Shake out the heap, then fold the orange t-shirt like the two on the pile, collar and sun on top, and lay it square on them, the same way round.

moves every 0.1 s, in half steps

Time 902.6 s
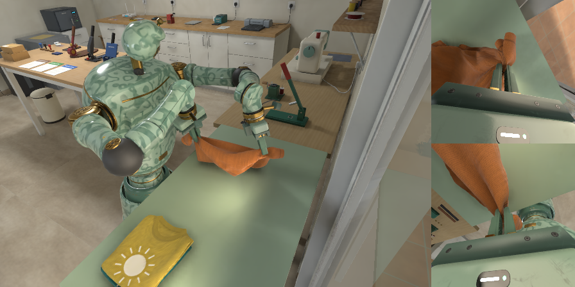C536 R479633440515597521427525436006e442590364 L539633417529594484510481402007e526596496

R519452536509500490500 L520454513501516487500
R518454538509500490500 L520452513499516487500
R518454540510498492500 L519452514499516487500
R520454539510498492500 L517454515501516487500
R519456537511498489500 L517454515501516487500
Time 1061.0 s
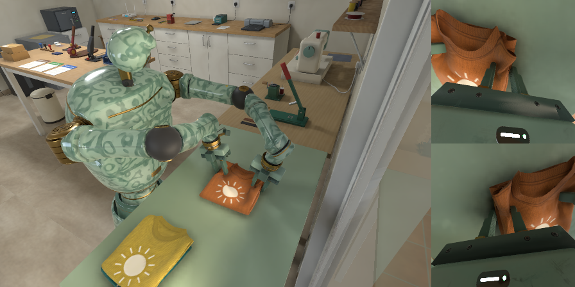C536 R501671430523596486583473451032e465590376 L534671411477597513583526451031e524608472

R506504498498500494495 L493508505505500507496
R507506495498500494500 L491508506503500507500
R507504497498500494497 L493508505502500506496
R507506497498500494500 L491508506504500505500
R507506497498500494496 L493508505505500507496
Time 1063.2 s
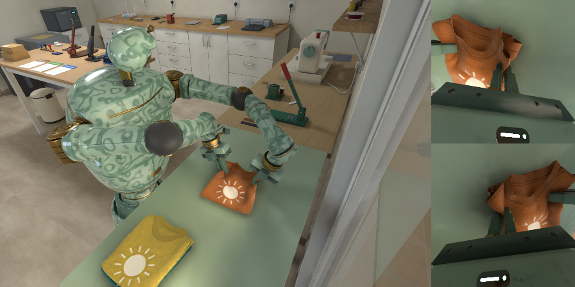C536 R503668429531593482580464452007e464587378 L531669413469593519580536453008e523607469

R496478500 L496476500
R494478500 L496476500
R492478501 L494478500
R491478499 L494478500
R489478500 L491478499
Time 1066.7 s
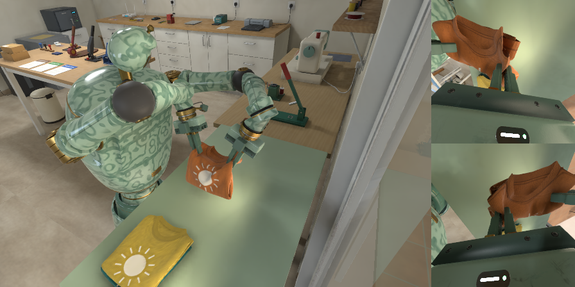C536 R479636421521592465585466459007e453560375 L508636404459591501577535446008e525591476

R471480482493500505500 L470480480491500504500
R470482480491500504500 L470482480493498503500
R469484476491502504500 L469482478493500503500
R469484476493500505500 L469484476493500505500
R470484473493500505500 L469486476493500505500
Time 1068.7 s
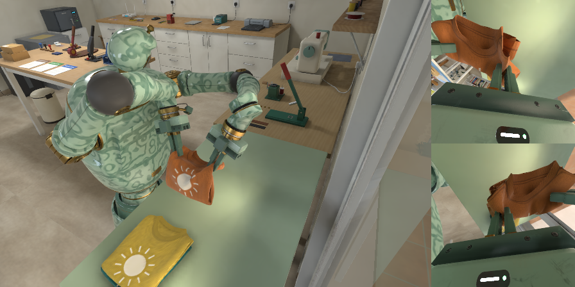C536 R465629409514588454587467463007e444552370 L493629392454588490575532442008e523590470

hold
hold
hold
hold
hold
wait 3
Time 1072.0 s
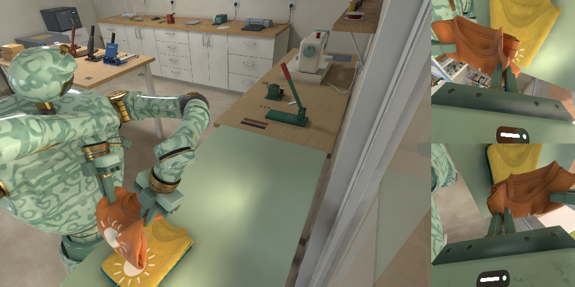C536 R423629361514588454587467463007e402552322 L451629345454588490575532442008e481590422

hold
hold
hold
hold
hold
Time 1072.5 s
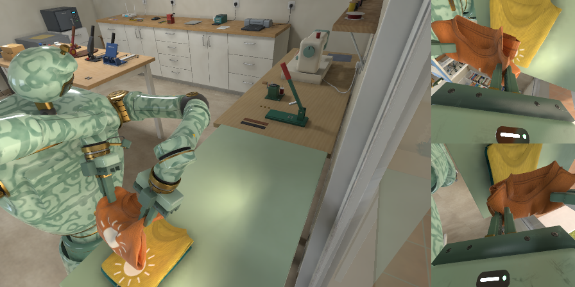C536 R423629362514588454587467463007e402552322 L451629345454588490575532442008e481590422

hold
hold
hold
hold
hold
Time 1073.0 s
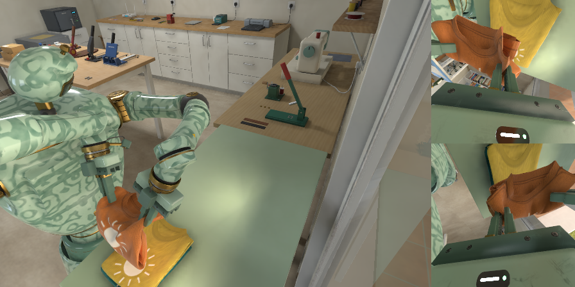C536 R423629362514588454587467463007e402552322 L451629345454588490575532442008e481590422

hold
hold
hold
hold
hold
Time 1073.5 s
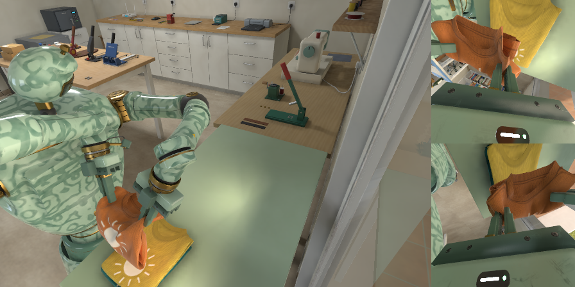C536 R423629362514588454587467463007e402552322 L451629345454588490575532442008e481590422

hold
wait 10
R498500486 L498500486
R497500471 L497500471
R496502465 L496502465
R497504467 L497504467501500502500
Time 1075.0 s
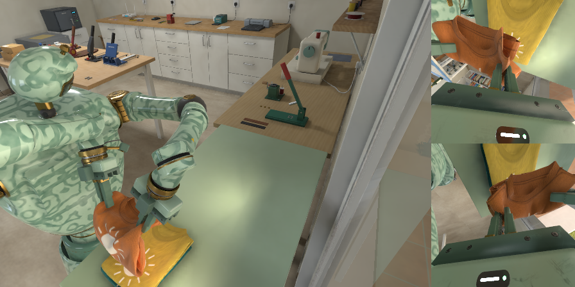C536 R423629357514588454587467463007e400552318 L451629341454588490575532442008e479590417

R499504472 L499504472
R500506474 L498506475
R500506474 L499508477e488518475
R500508478 L500510478e488522477
R502514480 L502516480e489520479
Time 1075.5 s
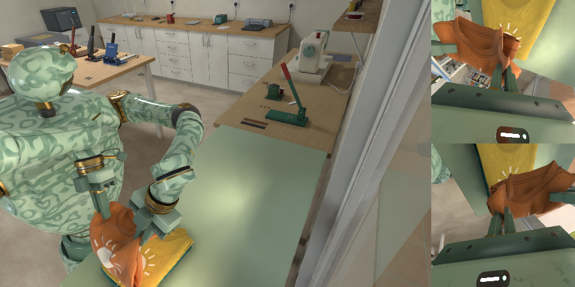C536 R423631349514588454587467463007e397553312 L451632332453588490574533442008e475594410

R503522481 L503520481e490524480
R502526484 L504526483e491532482
R502526488499500498500 L504526488
R503524497 L503524497
R505520507 L505520507
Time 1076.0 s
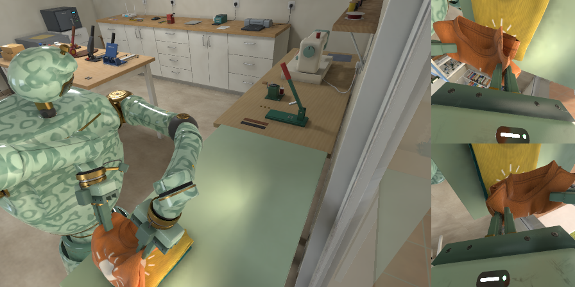C536 R424638345515588454586466463007e399557309 L452638329454588490574533442008e473600406

R509518518502500499500 L510518515502500499500
R512516523 L513518523
R514516524502500499500 L512516525502500499500
R515516526 L515516526501500497500
R512518525504498498500 L514518524503500497500
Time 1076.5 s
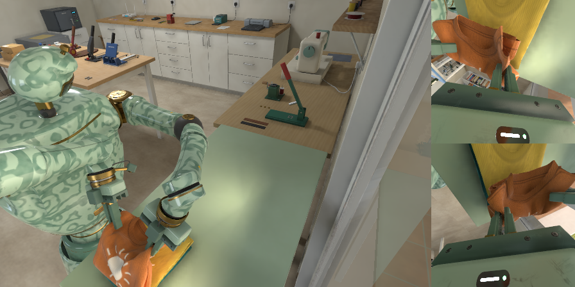C536 R427643350515588455586466462007e405561314 L455643333454588491575533442008e476603411

R513520521507498495500 L513518521506500498500
R512520519507500495500 L512520519507500497500
R510518520506500498500 L511518517506500498500
R508510514504500498500 L507510512504500498500
hold
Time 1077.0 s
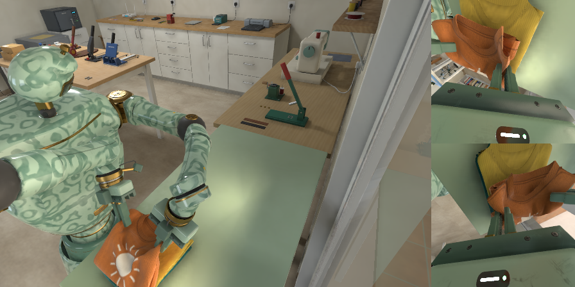C536 R431648356518590459586466461007e409565316 L459648339456590495576534444008e478605414

hold
hold
hold
hold
R502504506503500497500 L502504506501500497500
R506510510505500496500 L507510512505502496500
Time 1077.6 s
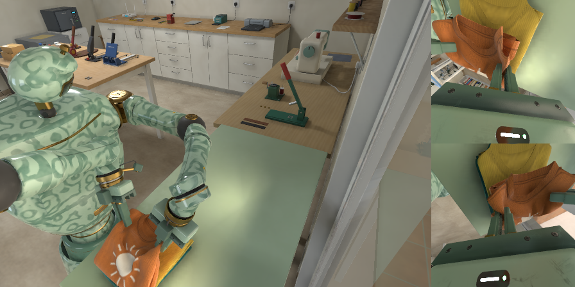C536 R431649356518590460585465461007e409565316 L459648339457590496576534444008e478605414

R508514514507500497500 L509514516507502495500
R508514514507500497500 L508514514507500495500
R507514512507500495500 L507514512507500495500
R507512512507500495500 L509514511507500497500
R507514512509500494500 L509516511507500497500
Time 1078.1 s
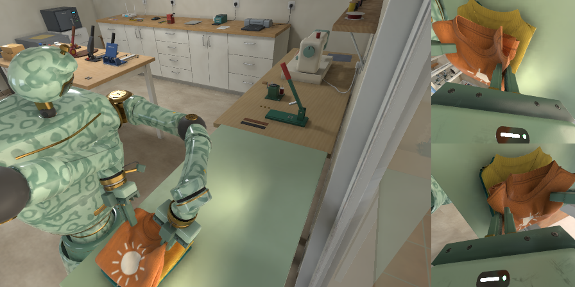C536 R433653359522591466584465458007e411569315 L462653343461592502577534446008e478605414

R507516512510500494500 L507516512509500494500
R507516512510500494500 L507516512510500494500
R507516512511498495500 L506516510510500494500
R506516510511500495500 L506516509510500494500
R506516509510500494500 L506516509510500494500
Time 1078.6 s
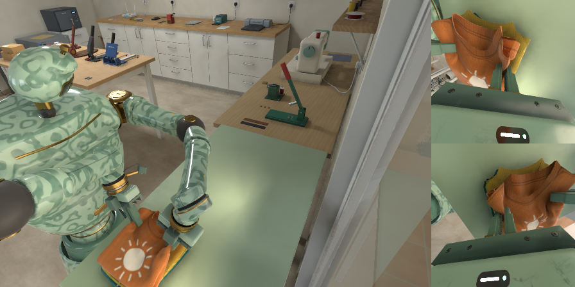C536 R435657362526593474582465456007e412575312 L464657345465593509579535449008e477605412

R505516507510500494500 L506518509510500494500
R505516507509500494500 L505516507509500494500
R502510506505500496500 L502510504
L499504503
L499504503502500499500
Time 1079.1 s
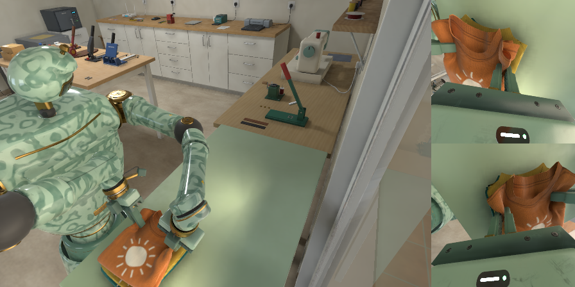C536 R437660364530593480580464453007e412578310 L465660347469594516580535451008e476605410

R500502500
hold
hold
hold
R498500501 L500500500500500500504
R497498503500500500506 L502498499500500500505
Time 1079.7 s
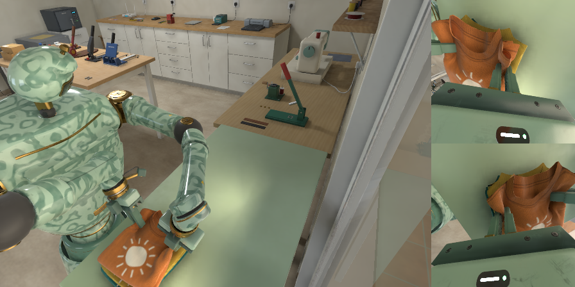C536 R436660364530593480580464453007e412578310 L465660347469594517580535452012e476605410

R497498503 L504498498
R495496504500498500505 L504496498500500500506
R493496503 L504496498
R493496503500500500506 L503496497500500500505
R495496504 L505498496
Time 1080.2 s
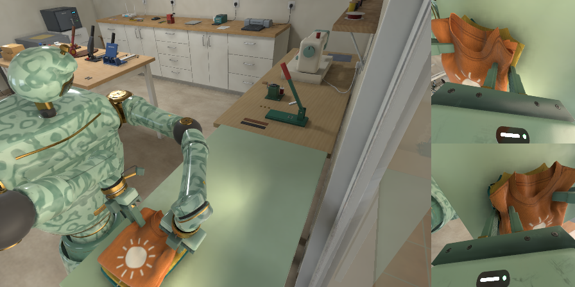C536 R435660364531593481581464453024e412577311 L467660346469594517580535452024e475605409

R495498504500500500505 L505498496497500499506
R493498503 L504498498
R493498503500500500506 L504496498500500500505
R495496504 L504496498
R495498504500500500504 L503498497500500500505
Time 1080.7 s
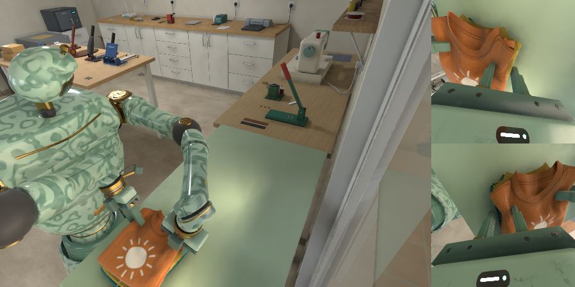C536 R434659365531593481581464453035e412577311 L468659345469594516580535452035e475605408

R496498502 L502498499
L500498500
R498498501 L500498500
hold
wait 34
R498496501 L500496500
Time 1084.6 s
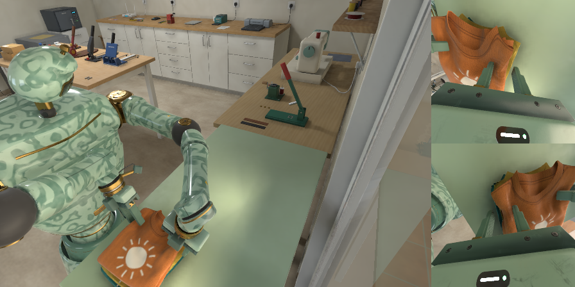C536 R434659366531593481581464453039e412577312 L468659345469594516580535452040e474605408

R497482503 L502482499
R495468504 L503466501
R496466506 L505464502
R497472510 L508472503
R502478516 L515480509
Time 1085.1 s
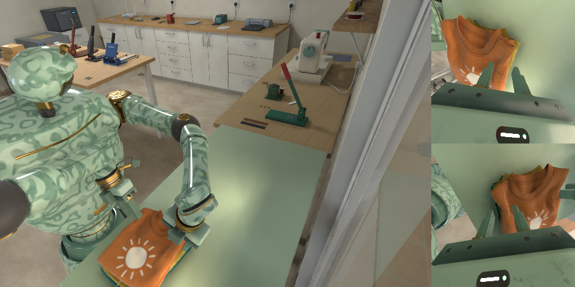C536 R433653367531593481580464453039e411573312 L470653345469594516580535452040e474601408

R506484526 L520482518
R512488536 L526486526
R514492540 L527492530
R508496525 L517496521
R503498507 L506498509
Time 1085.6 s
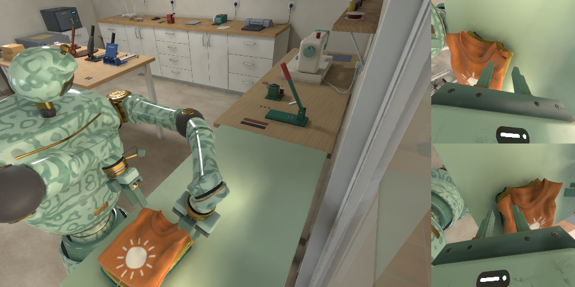C536 R436650375530593480581464453039e414572319 L476650351469594516580535452040e478599413

hold
hold
R497516503 L502516499
R493534505 L504532498
R493540505 L506540498
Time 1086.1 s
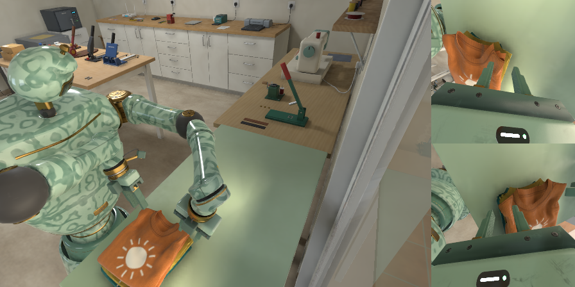C536 R436652375531593480580464453039e415574320 L476652351469594516580535452040e477601413

R493536505 L506536498
R495522504 L502522499
L500506500
L500500500
hold
hold
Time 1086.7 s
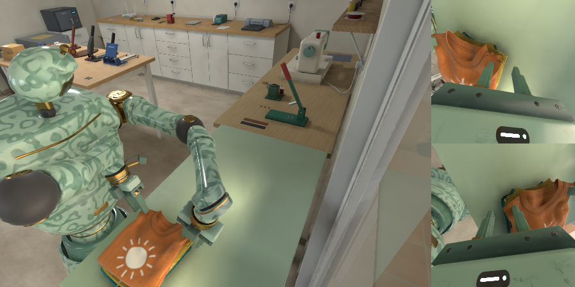C536 R435658376531593481581464453039e417577321 L477658350469594516580535452040e477605412

R498502501 L500502500
R498508501 L500508500
R496510502 L500510500
R496510502 L500510500
R496512502 L500510500
